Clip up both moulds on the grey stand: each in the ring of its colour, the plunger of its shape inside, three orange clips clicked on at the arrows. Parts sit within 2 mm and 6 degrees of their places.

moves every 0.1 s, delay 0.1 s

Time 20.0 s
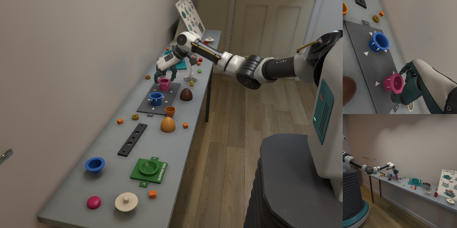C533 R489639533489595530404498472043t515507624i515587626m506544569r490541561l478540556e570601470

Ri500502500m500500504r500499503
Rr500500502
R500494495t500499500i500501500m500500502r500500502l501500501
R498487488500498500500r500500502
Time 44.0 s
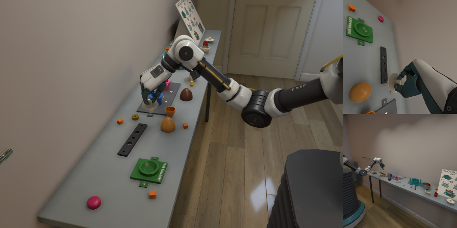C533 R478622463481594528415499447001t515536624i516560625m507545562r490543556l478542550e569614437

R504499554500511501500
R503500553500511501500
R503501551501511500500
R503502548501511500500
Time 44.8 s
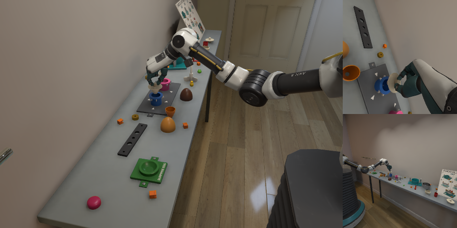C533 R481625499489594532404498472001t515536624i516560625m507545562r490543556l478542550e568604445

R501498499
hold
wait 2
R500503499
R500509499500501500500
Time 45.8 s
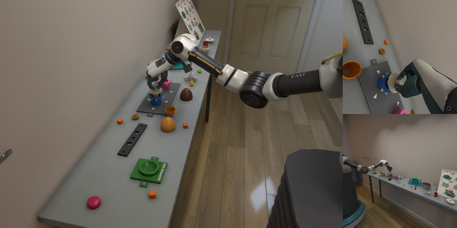C533 R481631500489594532404498473001t515536624i516560625m507545562r490543556l478542550e568606444

R501508499
R501504498
R501501498
R501500499
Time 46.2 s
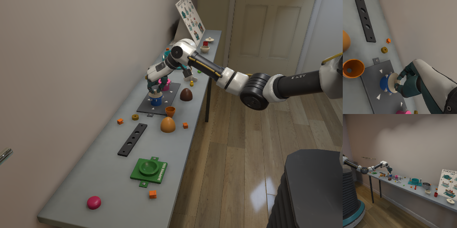C533 R481635500489594532404498473001t515536624i516560625m507545562r490543556l478542550e569607444

hold
R501498499
hold
hold
Rt501505499i501495499
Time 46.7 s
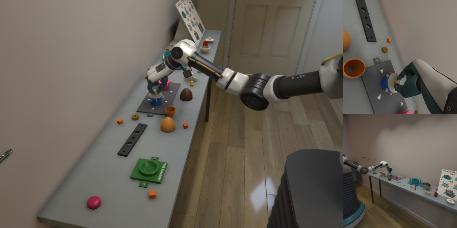C533 R481635500489594532404498473003t515535624i516561625m507545562r490543556l478542550e569607444

Rt500499500i500499500
Rt500498500i500502500
Rt500496500i500504500
hold
Rt500496500m500500501r500499501l500500501
Rt500496500m500499505r500498504l500499503
Rm500499506l501497504
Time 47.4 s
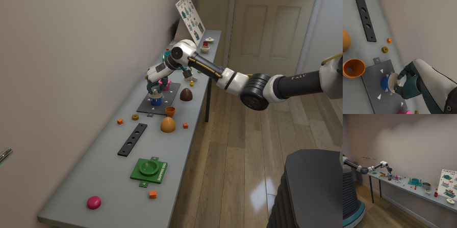C533 R481635500489594532404498473009t515531624i516565625m507545563r490543556l478542551e569607444

R501494499t500495500i499504500r500498506l500499504
R501487499r500500504l500500502
R504477502500501500500t500496500m500500502r500500504l501500502
R509469507499503500500m500500502r500500502l501500502
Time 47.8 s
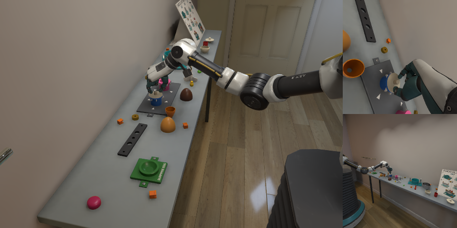C533 R481633500489594532404498473015t515526624i515568625m507544569r490541563l478540555e569605445

R514466512499504499500m500500502r500500502
R518467516500504499500m500500502r500500502l500500502
R518473516500504500500m500500502
R516479513500503500500m500500502r500499501l500500502
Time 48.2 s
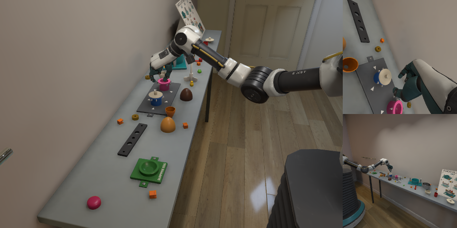C533 R487621505492594532402499478017t515524624i515569625m507544571r490541565l479540558e571600450

R510487508500502500500m500500502l500500501
Rm499500502
R502497500
Rm500500501
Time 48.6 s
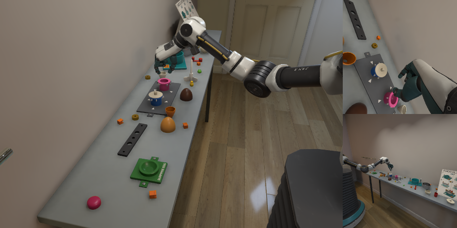C533 R490617509492594532402499480017t515524624i515569625m506543573r490540566l478540559e572599451

hold
R501498498
B500498500
B500495500
B500491500
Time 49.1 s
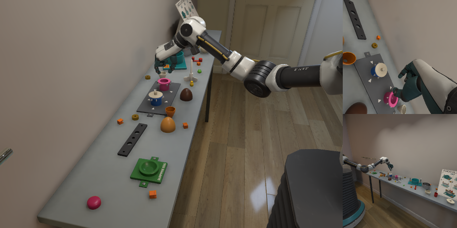C533 R490616509492594533402499480017t515524624i515569625m507543574r490540566l478540559e573599452

B500486500
B499482500
B499479500
B500476499
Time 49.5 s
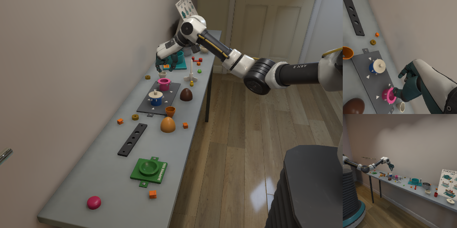C533 R492617516492594532402499480017t515524624i515569625m507543574r490540566l478540559e575599459

B500472499
B499468500
B499465500
B499463499
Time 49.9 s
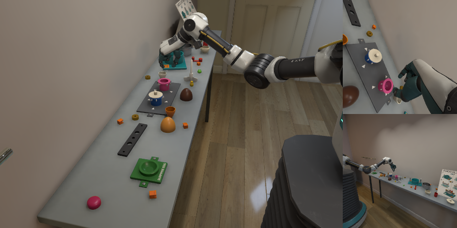C533 R495617528492594533402499480017t515524624i515569625m507543574r490540566l478540559e578599472

B499459499
B499457500
B499454500
B499453499
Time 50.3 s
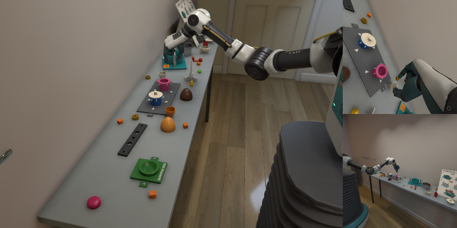C533 R500617546492594533402499481017t515524624i515569625m507543574r490540566l478540559e583599491

B499451499
B499449500
B499447500
B499446499
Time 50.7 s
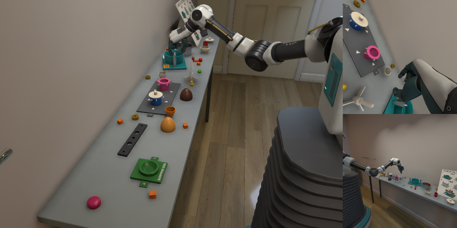C533 R505617567492594533402499481017t515524624i515569625m507543574r490540566l478540559e588599512

B499445499
B499445499
B499445499
B499444500
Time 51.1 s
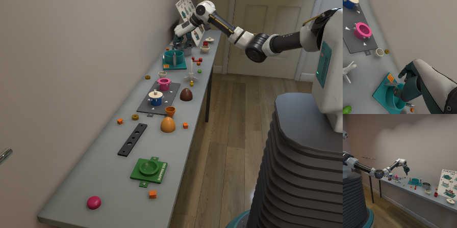C533 R512617591492594533402499481017t515524624i515569625m507543574r490540566l478540559e595599536

R501498499 B499444500
B499445499
B499445499
B499446499
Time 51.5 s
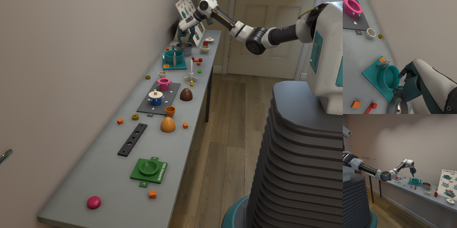C533 R518617616493594532402499481017t515524624i515569625m507543574r490540566l478540559e601599560

B499448500
B499450500
B499451499
B499454499
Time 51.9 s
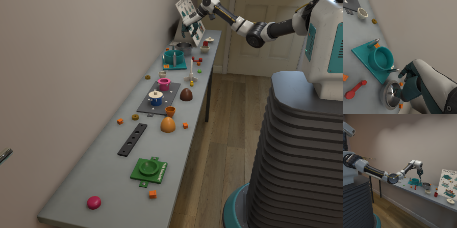C533 R524617638493594533402499481017t515524624i515569625m507543574r490540566l478540559e606599582

B499456500
B499458500
B499461499
B500463499
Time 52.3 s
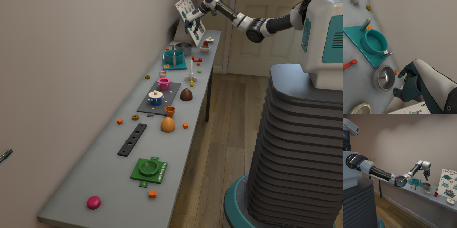C533 R529617657493594533402499481017t515524624i515569625m507543574r490540566l478540559e611599600

B500467500
B499470500
B499474500
B500477500
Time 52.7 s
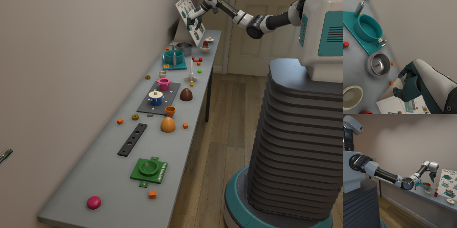C533 R532617671493594532402499482017t515524624i515569625m507543574r490540566l478540559e615599613

B500480500
B500484499
B500488499
B500492500
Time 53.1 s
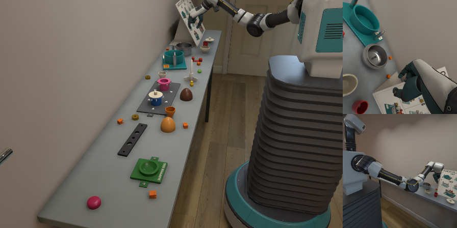C533 R535617679493594532402499482017t515524624i515569625m507543574r490540566l478540559e617599620

B500496500
hold
hold
hold
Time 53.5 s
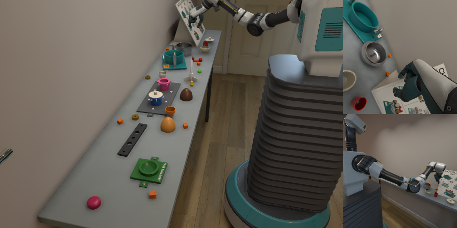C533 R535616680493594533402499482017t515524624i515569625m507543574r490540566l478540559e617599621

hold
hold
R506500504500501500500
R513503509500503500500
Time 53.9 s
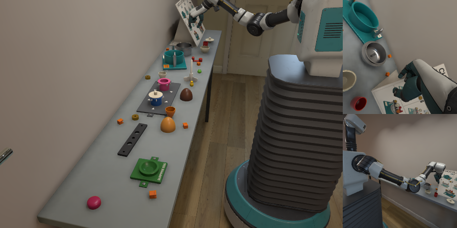C533 R535617680493594533402499482017t515524624i515569625m507543574r490540566l478540559e617599622

R521507517500505500500
R527509523500506500500
R532512528499507500500
R533514529499508500500
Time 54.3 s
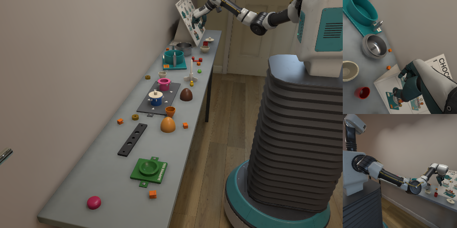C533 R544620688495594533401499489017t515524624i515569625m507543574r490540566l478540559e626598626

R535515530499508499500
R534515530500508499500
R533515528500508500500
R529516524500507500500
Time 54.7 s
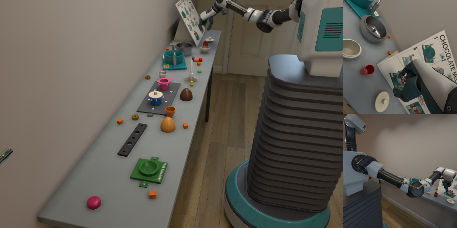C533 R557627701500595532400500500017t515524624i515569625m507543574r490540566l478540559e634595629

R521515517500505500500
R513513510500504500500
R507507504
hold
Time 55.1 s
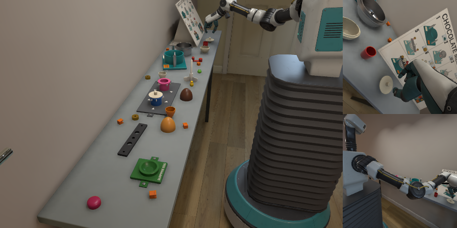C533 R565634708502595531400499507017t515524624i515569625m507543574r490540566l478540559e636595629

R501498498
hold
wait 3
R501497497
hold
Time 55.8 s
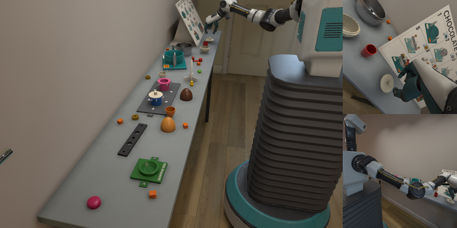C533 R565634708502595531400500507017t515524624i515569625m507543574r490540566l478540559e636595629

hold
hold
R502505498
R502512498
R502516498
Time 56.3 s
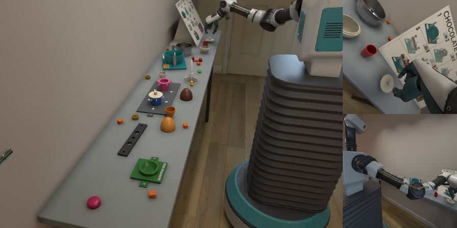C533 R565635707502595531400500507017t515524624i515569625m507543574r490540566l478540559e636596629

R501514499
R501510498
R501506498
R501503498
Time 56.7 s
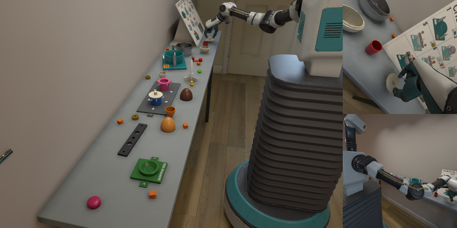C533 R565641707502595531400500507017t515524624i515569625m507543574r490540566l478540559e635597628

hold
hold
hold
Rt500504500i500496500
hold
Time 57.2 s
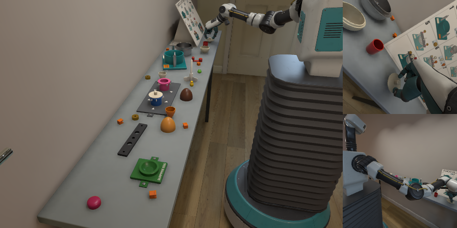C533 R565643707502595531400500507017t515524624i515569625m507543574r490540566l478540559e635598628

Ri500496500
Rt500503500i500496500
Rt500503500i500496500
Rt500503500i500495500
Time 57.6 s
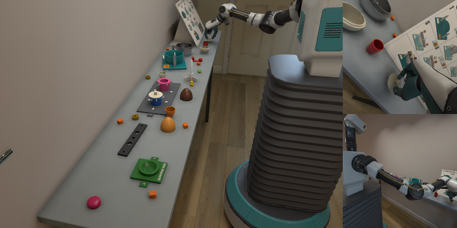C533 R565642707502595531400500507010t515529624i515564625m507543574r490540566l478540559e635598628

Rt500503500i501495500
Rt500503500i501495500
Rt500503500i501495500
Rt500499500i500499500
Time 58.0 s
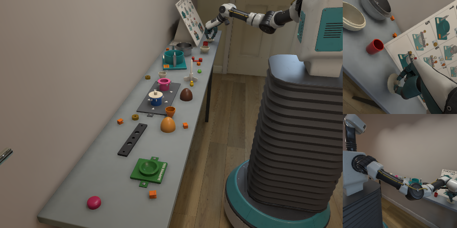C533 R565642707502595531400500507004t515532624i516559626m507543574r490540566l478540559e635598628

Rt500503499i500496498
Rt501508498i501492497m500500497r500500497l501500498
Rt501512497i501490497
Rm500500497r500500497l501500497
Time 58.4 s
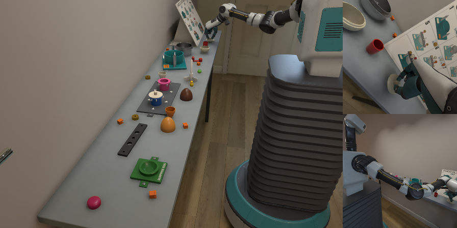C533 R565642708502595531400500507003t515532624i516557625m507543572r490540564l479540558e635598628

Rt501511497i502490497m500500497r500500497
Ri502489496m500500497r500500497l500500498
Rm500500497r500500497l500500498
Rm500500497r500500497l500501498
